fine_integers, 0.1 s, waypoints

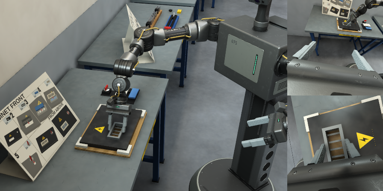R 716 -171 51, 34 33 -88, 70 -72 0, 57. L 500 386 319, 50 -70 -51, -82 -57 -2, 110. Base. Camera 1262 941 1050, -44 -71 -55, -85 53 -1
71619,-17071,5083,-26672,-10848,-6746,5680,50018,38602,31858,21216,-11241,12273,11000,0,0,0

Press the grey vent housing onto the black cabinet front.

71582,-16937,5071,-26728,-10915,-6636,4400,49957,38701,31857,21215,-11240,12276,11000,0,0,-2
